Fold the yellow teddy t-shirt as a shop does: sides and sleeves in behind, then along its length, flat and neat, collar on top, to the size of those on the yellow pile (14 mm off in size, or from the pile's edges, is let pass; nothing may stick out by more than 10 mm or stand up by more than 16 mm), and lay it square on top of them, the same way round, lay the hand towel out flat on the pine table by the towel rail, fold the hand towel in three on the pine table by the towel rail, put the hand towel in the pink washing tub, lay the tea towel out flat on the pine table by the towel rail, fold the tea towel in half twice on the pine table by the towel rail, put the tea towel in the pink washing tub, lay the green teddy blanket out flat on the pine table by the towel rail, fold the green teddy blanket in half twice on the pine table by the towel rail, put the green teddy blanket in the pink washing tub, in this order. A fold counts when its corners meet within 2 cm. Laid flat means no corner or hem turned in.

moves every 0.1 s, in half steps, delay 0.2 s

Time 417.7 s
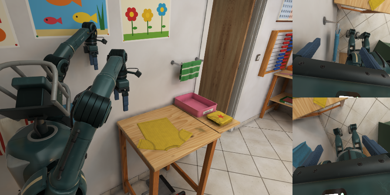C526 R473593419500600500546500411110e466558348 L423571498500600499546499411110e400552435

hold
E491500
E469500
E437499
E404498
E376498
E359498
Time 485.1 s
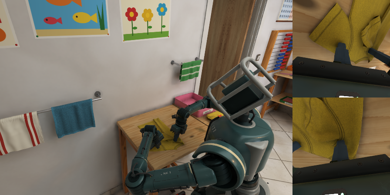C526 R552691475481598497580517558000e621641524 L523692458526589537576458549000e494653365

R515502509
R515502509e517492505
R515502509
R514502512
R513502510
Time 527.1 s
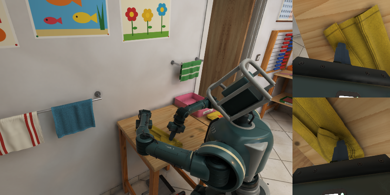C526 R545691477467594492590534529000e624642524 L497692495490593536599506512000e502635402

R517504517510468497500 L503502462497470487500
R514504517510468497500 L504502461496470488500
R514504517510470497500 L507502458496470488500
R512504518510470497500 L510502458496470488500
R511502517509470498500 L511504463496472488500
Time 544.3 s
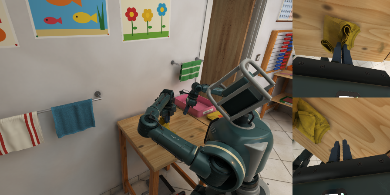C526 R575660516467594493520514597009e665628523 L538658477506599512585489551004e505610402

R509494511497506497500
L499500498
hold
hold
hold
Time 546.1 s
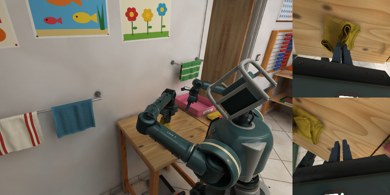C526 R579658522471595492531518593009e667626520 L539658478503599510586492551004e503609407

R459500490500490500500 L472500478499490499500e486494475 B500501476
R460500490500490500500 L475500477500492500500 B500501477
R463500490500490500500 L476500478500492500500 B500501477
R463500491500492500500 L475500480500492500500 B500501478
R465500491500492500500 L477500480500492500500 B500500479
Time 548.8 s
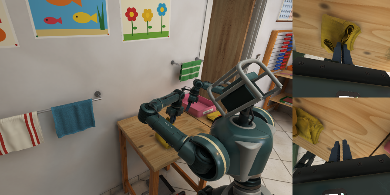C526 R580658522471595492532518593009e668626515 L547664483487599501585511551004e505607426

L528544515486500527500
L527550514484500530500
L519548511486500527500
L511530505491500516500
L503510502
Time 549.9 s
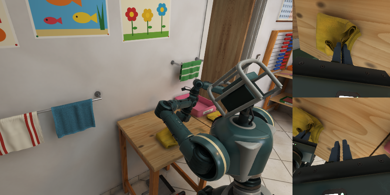C526 R580658522471595492532518593009e668626515 L555677487460590486578542547004e527612442

hold
R529500504499510494503 L500502500499500502500
R560498505499520492503 L500504500498500503500
R573498508500524490495 L502506501498500503500
R571498506498524489488 L502506501
R570498505498524489500 L500506500499500502500
R573498505498524489500 L502506501498500503500
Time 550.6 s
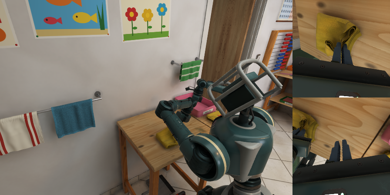C526 R590658523475597495544516588004e675626513 L555678487458590485577544546004e528613443

R577500503500524490500 L502506501497500505500e517498507
R578502501501522488500 L503508500496500509500
R579502499499522487500 L502508501496500509500
R577502498499522487500 L502510501494500508500
R577504498501520488500 L500510500494500508500
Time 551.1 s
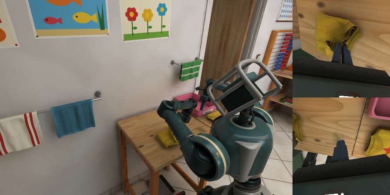C526 R610658524483599499563512576000e689626507 L555680487454587482575548545004e531613444

R577504498501520488500 L502510501496500509500
R572504499500518490500 L502512501495500511500
R563504501499514492500 L500514500494500513500
R560504501497512493500 L500516500494500513500
R560504501497512493500 L501514498494500513500
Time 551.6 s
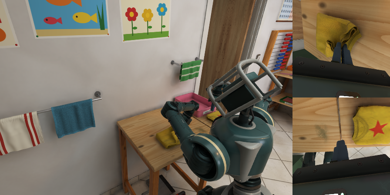C526 R631659524493600501578505563000e702626499 L556683488447582478571557542004e537616447

R560504501500514493500 L500514500494500513500
R556502500500514493500 L500512500494500513500
R534502500 L500508500
hold
R500500500
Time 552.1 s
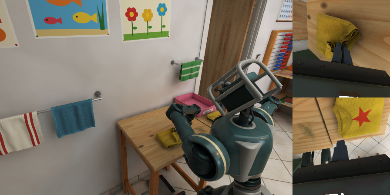C526 R647660525499600500585500553000e710627490 L556686487438574473563567539004e544620449

hold
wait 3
L500498500
L500498500500500500505
L500498500
L500498500498500499506
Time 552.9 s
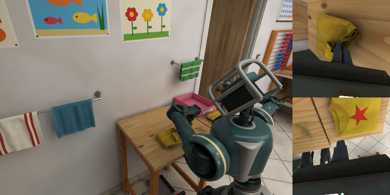C526 R648660525500600500585500552000e711627489 L556687488437573473563568538004e545621449

L500496500
L502496501
L508490503
L514484505
L517480507
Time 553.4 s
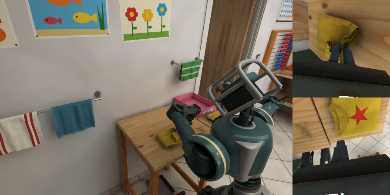C526 R648660525500600500585500552000e711627489 L556686488438573472563568538013e545621449

L517480507501500498504
L507480505504502488500
L496480502507504476507
L488480499511506471500
L491480499512506469500
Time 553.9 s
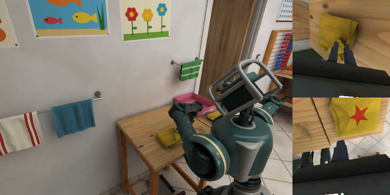C526 R648660525500600500585500552000e711627489 L559681489440576474566565538017e546618449

L493480500510504468500
L490478500510504468504
L490478500509506470500
L491478499509506470503
L486486495510506468500
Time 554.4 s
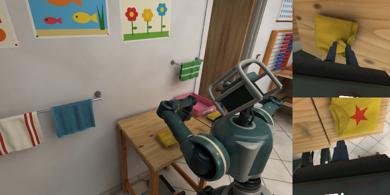C526 R648660525500600500585500552000e711627489 L557675489464592485583539540024e528613443

L479494492510508468500
L474498492509510470500e435510454
L476496493509510470504
L476496493509510470500
L474496492510510468500
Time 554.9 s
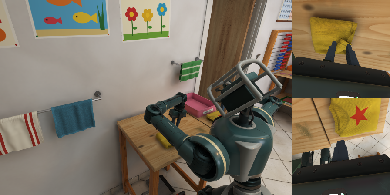C526 R648660525500600500585500552000e711627489 L552672488491599496593510536027e510614432

L474496492510510468500
L474494492509510470504
L477494491509512470500
L477496491510512468500
L474504492509510467500
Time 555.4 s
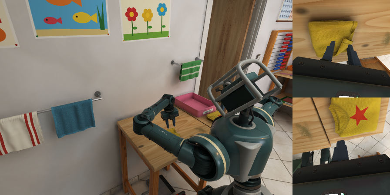C526 R648660525500600500585500552000e711627489 L546671485520598505594480526035e496622419

L473512493506512467503
L473516493506514467500
L474516492504512466500
L474516492504512466500e492532477
L474514492505512469500e495530482
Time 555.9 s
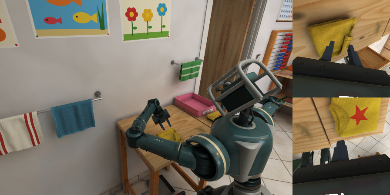C526 R648660525500600500585500552000e711627489 L539672483549587507586451513038e489633408

L485508494504508481500
hold
hold
hold
L507504505496490509495
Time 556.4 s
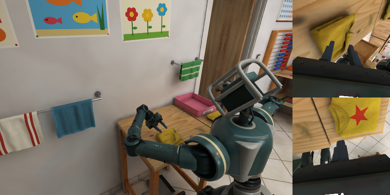C526 R648660525500600500585500552000e711627489 L534675481567574505574433505038e488639404

L512504511493480517488
L515504513492476519500
L514504512493476520482
L514504512493476520500
L514504512493476520487
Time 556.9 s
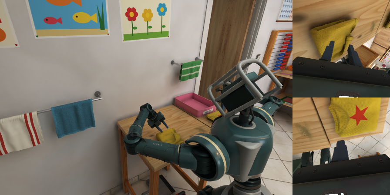C526 R648660525500600500585500552000e711627489 L537676483557582510579442519030e488636406

L515504510493476520500
L515504510493476520495
L512504511491476520500
L512504511492476519494
L513502509493476520500
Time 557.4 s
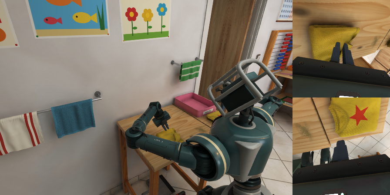C526 R648660525500600500585500552000e711627489 L540677486539591515582458538006e490631409

L513502509493476520500e521466532
L511508505489476519500
L506514502485474518500
L504516498483474517500
L504516498484474516500
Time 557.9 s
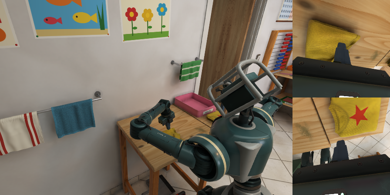C526 R648660525500600500585500552000e711627489 L543678489519597514577477559000e495623417

L506514499484474516500
L506516499486476517500
L504518501490484510500
L500522500
L498524499
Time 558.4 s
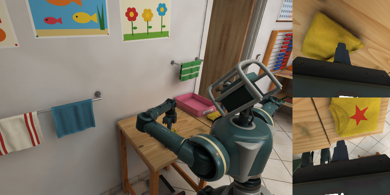C526 R648660525500600500585500552000e711627489 L545682488501600502562498578000e502620426

L501522498
L509512494
L514504490
L516500487
L516500487
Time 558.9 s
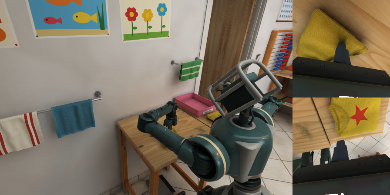C526 R648660525500600500585500552000e711627489 L545688488500600500560500580000e503623427

L516498487
L516498487
L516500487
L516500487
L518500488
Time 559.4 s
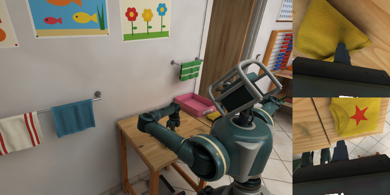C526 R648660525500600500585500552000e711627489 L550687484500600500560500580000e503623427

L518500488e502492501
L516500487
L515500489
L510500493
hold
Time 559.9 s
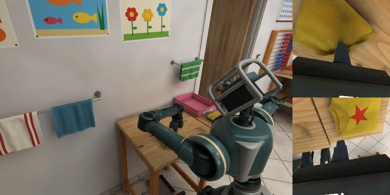C526 R648660525500600500585500552000e711627489 L554687481500600500560500580000e504621428

hold
hold
hold
hold
L505500496
L510498493
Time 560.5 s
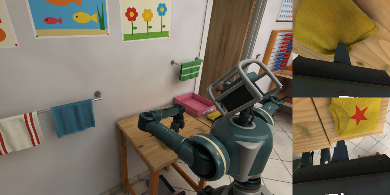C526 R648660525500600500585500552000e711627489 L556687480500600500560500580000e504621428

L513496492
L513496492
L514498490
L514498490
L513496492
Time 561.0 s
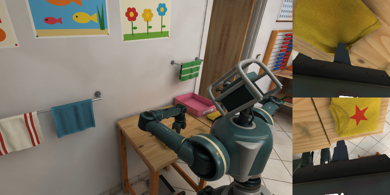C526 R648660525500600500585500552000e711627489 L558687478500600500560500580000e504621428

L513494492
L511494491
L511496491
L511496491
L511496491
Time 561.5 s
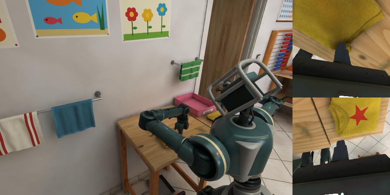C526 R648660525500600500585500552000e711627489 L562686476500600500560500580000e505620429

L511496491
L512498489
L511500488
L511500488
L511500488
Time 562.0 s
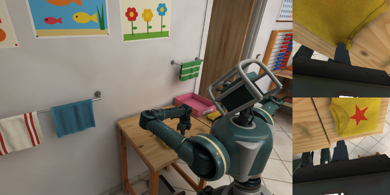C526 R648660525500600500585500552000e711627489 L565685473500600500560500580000e505620429

L512500489
L512502489
L511504488
L511504488
L511504488e505494503
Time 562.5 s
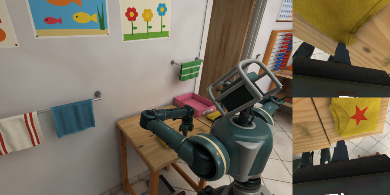C526 R648660525500600500585500552000e711627489 L568685470500600500560500580000e506620430

L512502489
L510500490
L505486489
L501470488
L499464487
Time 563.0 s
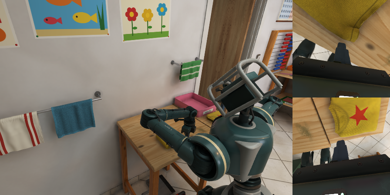C526 R648660525500600500585500552000e711627489 L571685467500600500560500580000e507619430

L498464489
L498462489
L498466489
L499478494
hold
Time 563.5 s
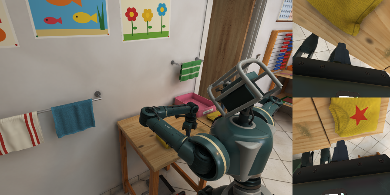C526 R648660525500600500585500552000e711627489 L570676464500600500560500580000e506615428

hold
hold
L484500501502516501500
L469498502504530501500
L463496503504534501500
L463496503504534501500
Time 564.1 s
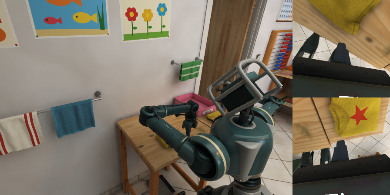C526 R648660525500600500585500552000e711627489 L569674464499600501564500577000e505613427

L464496506506534502500
L462496505506534502500
L463496503503534502500
L465498505503534502500e480500473
L465498505506534502500e482500473
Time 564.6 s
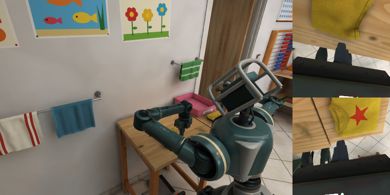C526 R648660525500600500585500552000e711627489 L559673465500600506585497553000e498615420

L463496503506534502500e480500469
L463494503504534501500
L464496506504534501500
L465498505506536502500
L465496505505536503500
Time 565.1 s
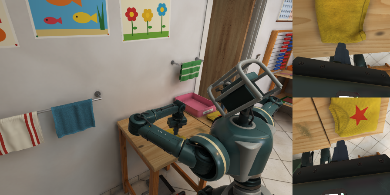C526 R648660525500600500585500552000e711627489 L550672466501600510597497523000e492616412

L465496505505534503500
L465496505504534501500
L463496503504534501500
L463496503506534502500
L465496505506534502500
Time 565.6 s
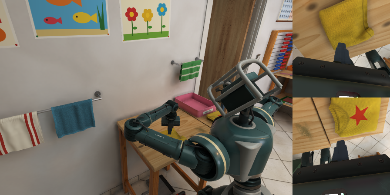C526 R648660525500600500585500552000e711627489 L540671467504599514599498490000e488618404

L468498504504532501500
L479498502502520501500
hold
hold
hold
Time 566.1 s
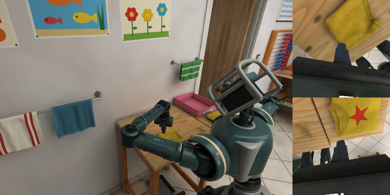C526 R648660525500600500585500552000e711627489 L532670468507598516593499463000e485620398

R465500487502486501510 L481502489497490490510
R428500476502472504500 L461502480493480483507e485508455
R411498469502466504500 L450502474491474479500e485506448
R413498470503468502505e452492544 L451500475489474478505
R418500471503468502500 L453498477489474478500
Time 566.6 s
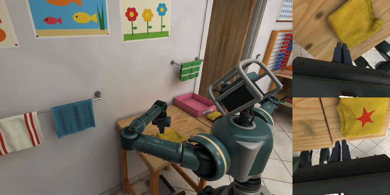C526 R641660522499600501580500560009e708627493 L528670466512598514595493470004e484621393

R415500472502466504505 L451500475491474479505
R413500470502466504500 L451502475491474479500
R416500470502468504509 L453500477491476479504
R423504467502468504500 L461502480495480477500
R428508466501468506508e440492526 L465506483499486477504
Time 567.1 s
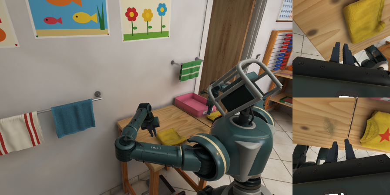C526 R617660514496600503557500582020e692625506 L515670459529595510596471495010e481624381

R431510466499468504500 L469508485502488477500
R431510466499470504509 L469510485502486477504
R429510465500470503500 L469510485502486477500
R429510465500470503509 L469508485502488477504
R431510466499468504500 L469508485502488477500
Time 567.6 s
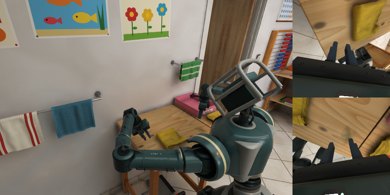C526 R598662504492600502531501595044e675624513 L505672454547587514587451510022e481629372

R431510466499468504508 L469508485499488477504
R431510466501470506500 L468508487499488477500
R431510466500470503509 L468508487502486477505
R429508465500468503500e431500500 L469508485502486477500
R428510464499470504505e432498496 L467508484502488477506
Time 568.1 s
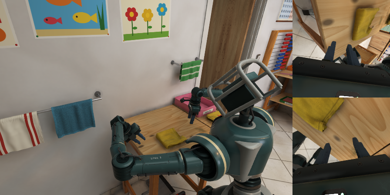C526 R579664495488599500502500600061e655626517 L497674450563575521572434518030e481632367

R424516461500472503500 L469514485506488477500e502510487
R418522457500476500506 L470520486509490477506
R415524454499478502500 L472522485511490478500
R414528456500478503505 L473526486511490478506
R414526456500476503500 L473524486512490476500
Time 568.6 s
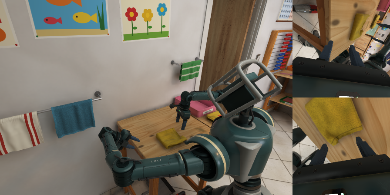C526 R558668484487599497476500597081e634626515 L488677446575558532554419522047e482636363

R415526454500476500506 L472524485512490476507
R415526454500478500500 L472524485511490478500
R420526458499480502500 L473522486511492478500
R450526474499488502500e458506470 L483522490509494480500e506536516
R484528491 L491520496510498483500e508538520
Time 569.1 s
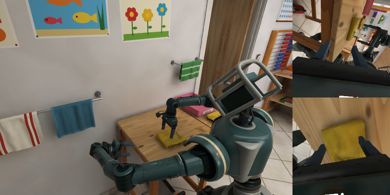C526 R535675472488599494455500589092e610630505 L481683442582537544533407517060e483642363

R500528500 L497518498509500484500e508536523
R502530501502500501500 L497516498508500486500e505530523
R499526502 L498510499504500491500e504520515
R502526501 L500504500502500497500
R502524501
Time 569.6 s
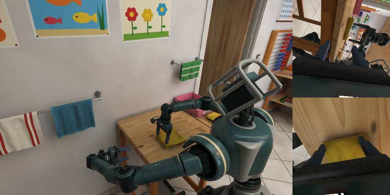C526 R529683468488599493450500587092e605633501 L478688441585519549517402509060e484652369

R500524500
R500524500
R500524500
hold
R500508500
